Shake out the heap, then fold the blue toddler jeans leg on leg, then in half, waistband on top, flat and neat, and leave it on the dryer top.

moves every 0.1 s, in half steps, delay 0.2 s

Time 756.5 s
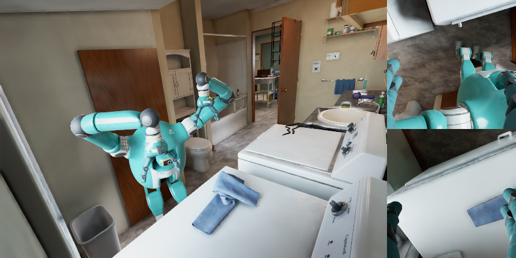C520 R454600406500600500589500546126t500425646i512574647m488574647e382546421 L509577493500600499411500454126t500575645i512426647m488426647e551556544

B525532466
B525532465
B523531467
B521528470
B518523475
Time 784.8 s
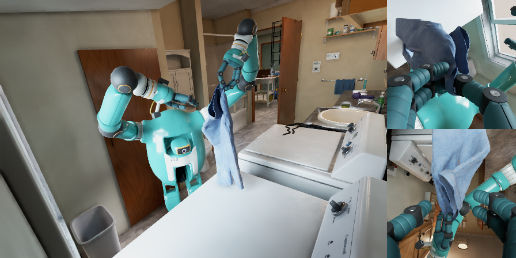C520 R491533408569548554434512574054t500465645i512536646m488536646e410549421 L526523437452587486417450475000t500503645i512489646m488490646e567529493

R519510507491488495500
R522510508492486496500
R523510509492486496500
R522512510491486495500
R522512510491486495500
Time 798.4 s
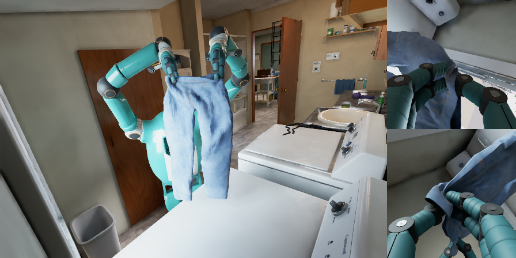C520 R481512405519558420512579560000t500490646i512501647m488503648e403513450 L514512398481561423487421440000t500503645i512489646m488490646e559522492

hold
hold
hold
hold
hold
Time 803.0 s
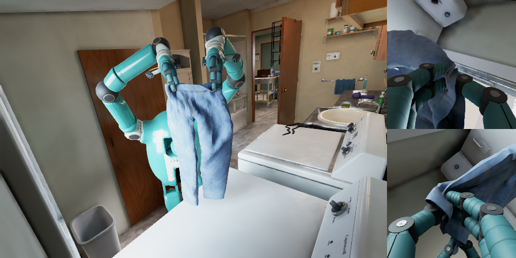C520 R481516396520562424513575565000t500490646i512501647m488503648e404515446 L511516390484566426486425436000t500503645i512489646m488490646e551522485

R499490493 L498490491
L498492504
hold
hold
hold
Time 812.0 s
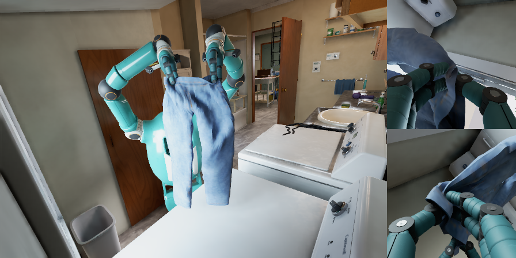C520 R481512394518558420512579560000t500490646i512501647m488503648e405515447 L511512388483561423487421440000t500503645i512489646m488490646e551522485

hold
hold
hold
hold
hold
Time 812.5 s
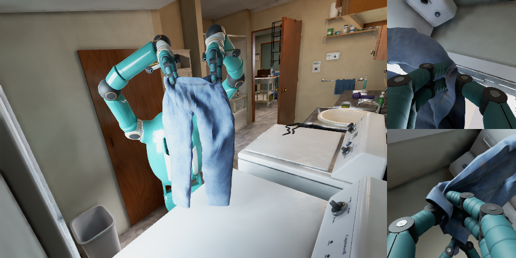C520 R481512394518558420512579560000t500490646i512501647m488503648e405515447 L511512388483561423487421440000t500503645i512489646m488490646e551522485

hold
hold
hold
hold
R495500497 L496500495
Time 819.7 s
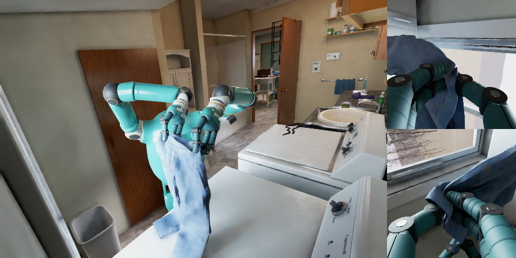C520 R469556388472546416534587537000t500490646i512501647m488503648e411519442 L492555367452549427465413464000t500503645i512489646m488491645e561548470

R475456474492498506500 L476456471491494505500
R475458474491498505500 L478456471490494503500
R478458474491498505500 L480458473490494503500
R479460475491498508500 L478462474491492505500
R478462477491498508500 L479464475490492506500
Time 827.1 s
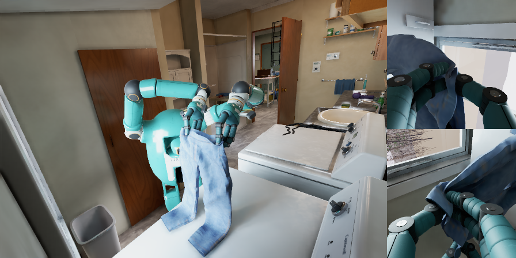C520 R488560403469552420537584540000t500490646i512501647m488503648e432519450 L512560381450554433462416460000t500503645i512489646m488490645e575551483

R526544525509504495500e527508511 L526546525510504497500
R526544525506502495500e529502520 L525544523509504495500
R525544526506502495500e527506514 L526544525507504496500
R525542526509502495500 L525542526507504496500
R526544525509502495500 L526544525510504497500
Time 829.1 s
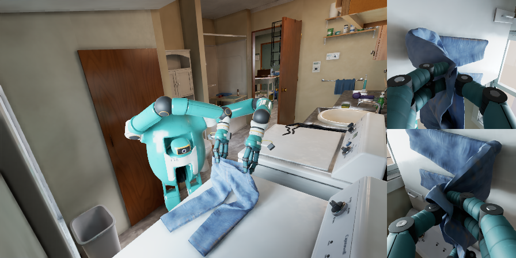C520 R517608431475578443554560559000t500490646i512501647m488503648e460541454 L541608409458580457445440442000t500502645i512489646m488490646e591563505

R529540528508502494500 L529540528506500492500
R526538525509502495500 L526536525506502492500
R524534522509502495500 L523534525506502495500
R520530520506500495500 L521530522506500495500
R518524519505500496500 L517524517505500496500
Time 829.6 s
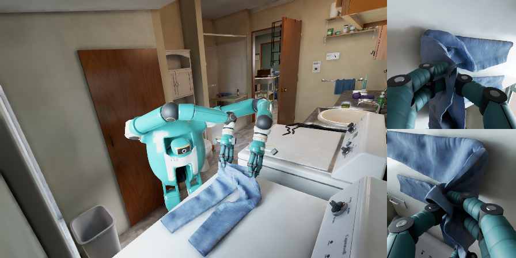C520 R525619439478584450558553562000t500490646i512501647m488503648e466549456 L549619416463585462441447439000t500502645i512489646m488490646e592565510

R513518513 L512518511503500497500
R509514508504500499500 L509514508503500497500
R504506505
L501502502
hold
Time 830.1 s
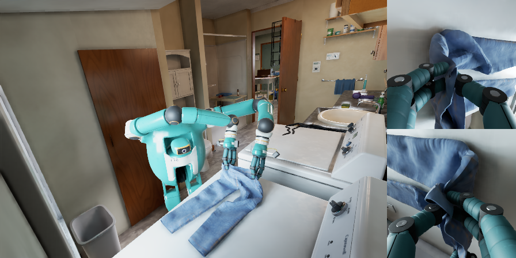C520 R529625443479586454560549564000t500490646i512501647m488503648e469554458 L552624420466587465439451437000t500502645i512489646m488490646e593566512

R500500500
hold
R503502503 L504502502
R506504508502502499500 L508504506502500499500
R510508512503502497500 L510506512503500497500
R513510515503500497500 L513508515505500496500
R517512517505500496500 L518512519505500496500
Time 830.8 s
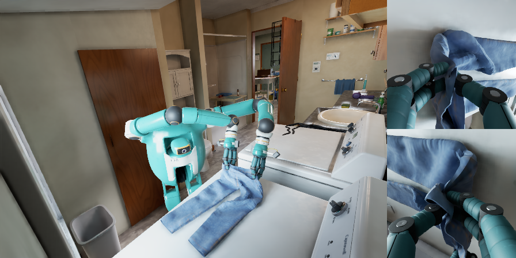C520 R529625443480586454560548564000t500490646i512501647m488503648e470555458 L553625421466588465439452437000t500502645i512489646m488490646e593566513

R520514520507500496500 L520516520505500496500
R521518522507500496500 L521518522503500495500
R521518522506502498500 L521516522505500493500
R520518520506502498500 L520516520506500495500
R520518520506500495500 L520518520506500495500
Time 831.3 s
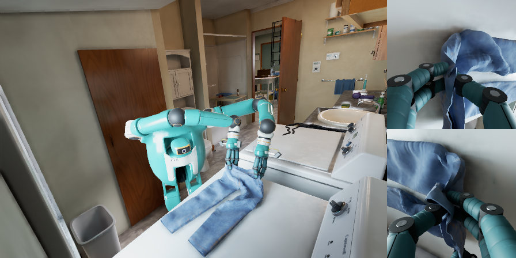C520 R534629448482589459562543566000t500490646i512501647m488503648e473559461 L558629426470590469437456435000t500502645i512489646m488490646e594566517

R518518519506500495500 L518520519506500495500
R518520519507502496500 L518520519506500495500
R518522519509502495500 L518520519506500495500
R517522517509500495500 L517520517506500495500
R513520515507500496500 L514520514505500493500
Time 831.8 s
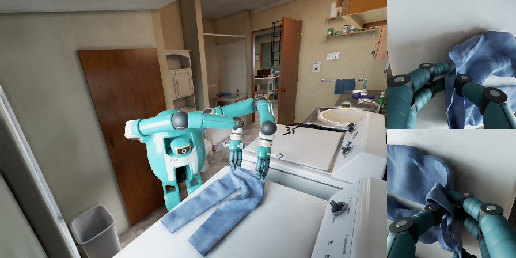C520 R539634454484592464564537567000t500490646i512501647m488503648e476564465 L563634431474593474435463433000t500502645i512489646m488490646e594567519

R510516512506502498500 L513518513505500493500
R509512511506502498500 L509512511505500496500
R506510508 L506508508503500497500
hold
hold
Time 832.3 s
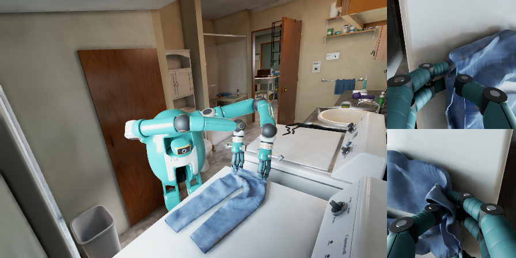C520 R543639458487595471566530569000t500490646i512501647m488503648e478569467 L567639435479595478434469432000t500502645i512489646m488490646e595567520

L502500499
hold
hold
Rt500524486i500481489m500480488 L500502500t500479486i500517492m500516492
Rt500509494i500498496m500496495 Lt500495495i500504497m500503497
Rt500486499i500521500m500517499 L500500500t500520500i500487500m500485500
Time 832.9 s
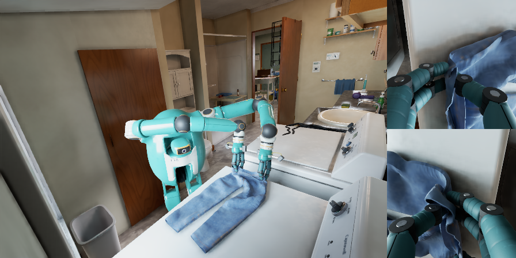C520 R543640458487595471566530569000t500490646i512501647m488503648e478570467 L568639436479595479434470431000t500502645i512489646m488490646e595567520

Rt500476500i500528500m500524499 Lt500528501i500478501m500476501
Rt500472501i500528500m500525500 Lt500529501i500476501m500474501
Rt500482501i500521500m500522500 Lt500521501i500485501m500485501
Rt500493500i500510500m500512500 Lt500510500i500494500m500494500
Lt500503500
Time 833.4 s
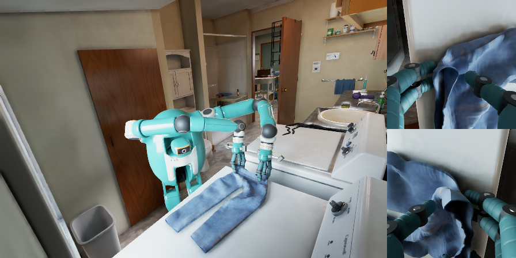C520 R543640458487595471566530569041t500468645i512527646m488525646e478570467 L568639436479595479434470431043t500529645i512469647m488468646e595567520

Rt500501500 Lm500501500
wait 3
R501498502 L501498502
hold
hold
L500498500
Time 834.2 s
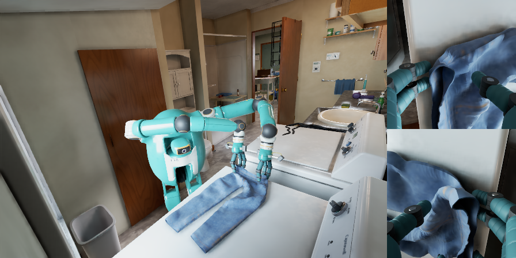C520 R543639458487595471566530569051t500465645i512533647m488534646e478570467 L568639436479595479434470431052t500535645i512466647m488466646e595567520

R503498500
L501498502
R501496502502500499500 L501496502502500499500
R501494502503500497500 L501494502503500497500
R501490502504500499500 L503490500503500497500
R501484502506500498500 L504486502503500497500e497490497
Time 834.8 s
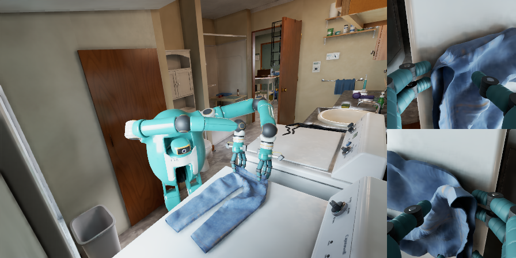C520 R544639459487595472566529569051t500465645i512533647m488534646e478570468 L568639436480596479434471431052t500535645i512466647m488466646e595567521

R503480503505500496500 L504480502503500497500e496486495
R503476503505500496500 L504476502505500496500
R502476506 L503476503505500496500
R501474504504500499500 L504472502505500496500
R501472504506500498500 L504472502505498496500
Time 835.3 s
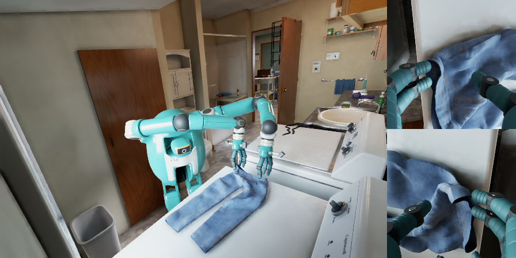C520 R544634460490597476567525571051t500465645i512534647m488534646e477567466 L569634437482597482433475430052t500535645i512466647m488466646e594565520

R498470501507500496500 L503472500505498496500
R496472501507498496500 L500472497505496496500
R492472499507496496500 L502472493506496495500
R487470500509494498500 L505470491508494494500
R482468497509494498500 L507468489508494494500
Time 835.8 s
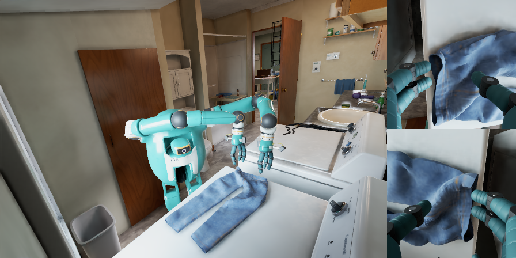C520 R544627460493598481567519572051t500465645i512533647m488534646e475562463 L570627437486598486433480428052t500535645i512466647m488466646e593563519

R479466497510494497500 L507466486506494492500
R478464495510494497500 L507464486506494492500
R479470497509494498500 L505468488506494495500
R487484497 L504484492
R497496500
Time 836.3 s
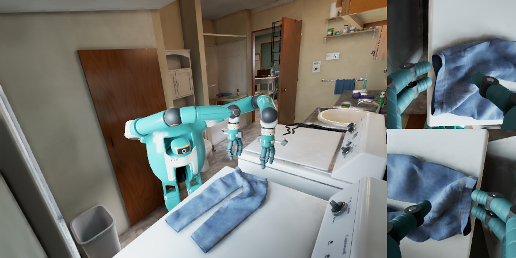C520 R540618460497599489563511577051t500465645i512533647m488534646e468555455 L572618434493599492436489424052t500535645i512466647m488466646e592561512

hold
hold
hold
hold
L500502497
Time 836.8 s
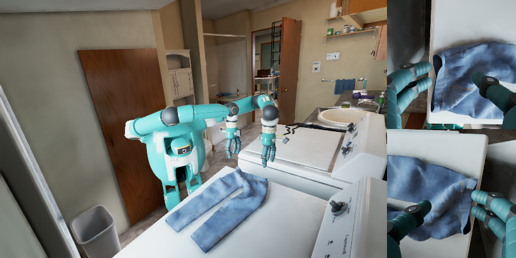C520 R538616460497600491562509578051t500465645i512533647m488534646e466554453 L572616433494600493437491423052t500535645i512466647m488466646e591560511

hold
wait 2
R496500495500498500500 L500500500500496500500
R493500488500496500500 L499502498500492500500
R489502481500494500500 L499502498500490500500
R486502477500490500500 L499500498500488500500
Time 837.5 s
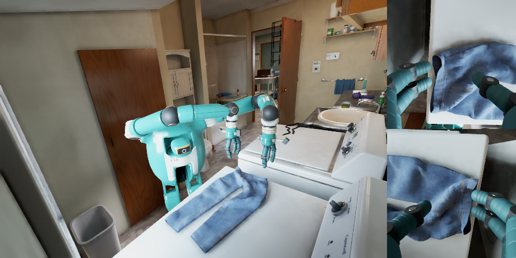C520 R538616460497600491561509578051t500465645i512533647m488534646e466554453 L572616433494600493438491422052t500535645i512466647m488466646e591561510

R484500474503488500500 L499500498500486500500
R480500470503488500500 L497500497502482499500
R475502464500486500500 L497502497502480499500
R472502458500482500500 L497500497501478502500
R470500455501480502500 L496500498501474502500
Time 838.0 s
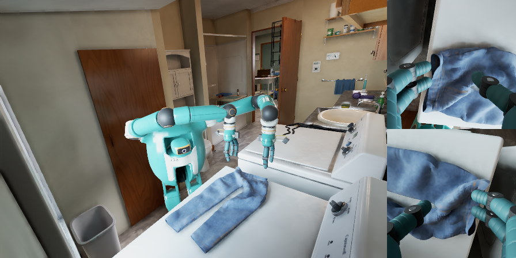C520 R534616453498600492554508584051t500465645i512533647m488534646e461554446 L572616432495600493448492415052t500535645i512466647m488466646e591560510

R470500452501480502500 L496502498500472500500
R469500450501480502500 L497502497502472499500
R467502452501480502500 L497500497503472500500
R466502450501480502500 L496500495501472502500e496494493
R466502450503478500500 L496502495500472500500
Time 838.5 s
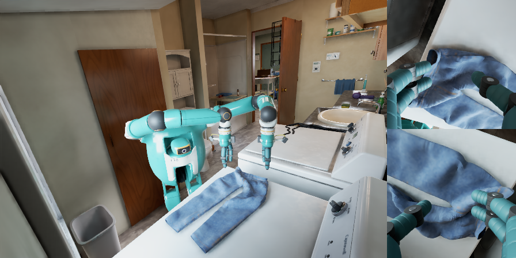C520 R526616441499600492538508592051t500465645i512533647m488534646e452554437 L571617432497600493470493405052t500535645i512466647m488466646e591560509

R469500450503478500500 L497502497502472499500
R469502450501480502500 L497502497503472500500
R467502452500480500500 L497502497501472502500
R466502450500480500500 L497502497500470500500
R469500450501480502500 L497502497502470499500
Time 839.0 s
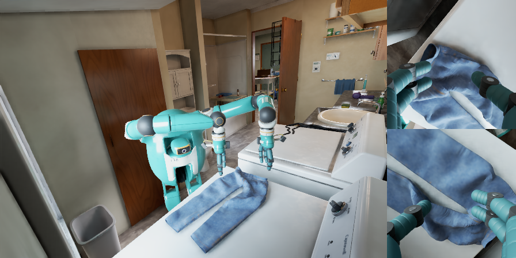C520 R517617427500600494519506598051t500465645i512533647m488534646e443556429 L570617431498600494497494400052t500535645i512466647m488466646e590560507

R469500450501478502500 L497500497502472499500
R469502450501478502500 L497500497501472502500
R466502450501480502500 L495500497501472502500
R467502452502480499500 L496502495502472499500
R469500450502480499500 L497502497502472499500
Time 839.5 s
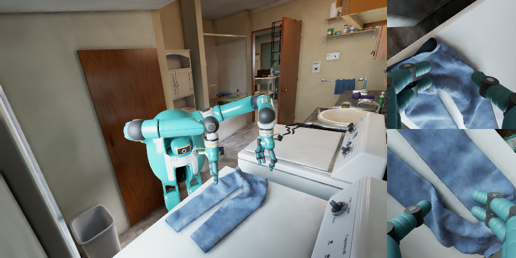C520 R508617414500600495499505600051t500465645i512533647m488534646e434558424 L569617430499600495524496403052t500535645i512466647m488466646e590560505

R469502450501480502500 L497500497501472502500e496492495
R467502452501480502500 L497500497501472502500
R467502452501480502500 L497502497502472499500
R468502449500478500500 L497502497502472499500
R468502449500478500500 L497502497500472500500
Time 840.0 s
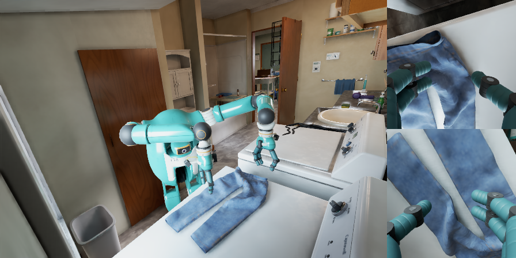C520 R499618400501600497480503598051t500465645i512533647m488534646e426560420 L568617429499600497549497413052t500535645i512466647m488466646e589558503

R467500452501480502500 L497502497501472502500
R469502453501480502500 L496502498503472500500
R469502450501480502500 L497500497502472499500
R471502453500480500500 L496500495500474500500
R472500458500482500500 L497502497501476502500
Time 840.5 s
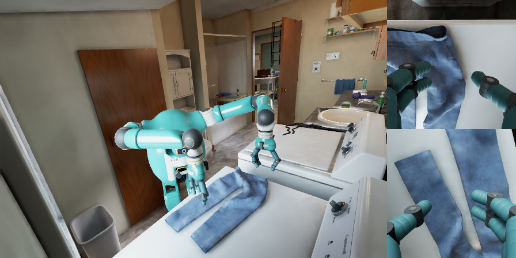C520 R490618387501600499461501592051t500465645i512533647m488534646e422563418 L567618428500600498571499429052t500535645i512466647m488466646e588558501

R475500464501484502500 L499502498501480502500
R479502468501486502500 L499502498500482500500
R483502473500488500500 L497500497500484500500
R485500476500490500500 L497500497502486499500
R489500481500492500500 L499500498502490499500
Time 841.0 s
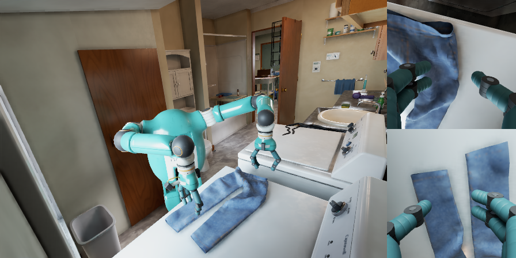C520 R483618376500600500446500584051t500465645i512533647m488534646e421565418 L567618427500600499584499446052t500535645i512466647m488466646e588558500

R491502486 L500500500500492500500
R495500494500498500500 L500500500
hold
hold
hold
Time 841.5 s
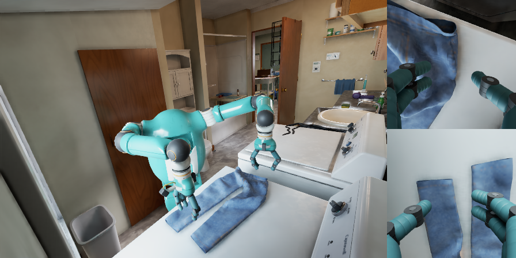C520 R480619371500600501441500581051t500465645i512533647m488534646e422566418 L567618427500600500589500454052t500535645i512466647m488466646e587558500

hold
R499500498 L499500496 B500499502
R493500498500502500500 L498500494500502500500 B500498504
R490500498500504500500 L495500491 B500498507
R487500497500504500500 L494500487500504500500 B499497509
R486500499500504500500 L494500484500504500500 B499496511
R482500497500504500500 L493500482500506500500 B499496512
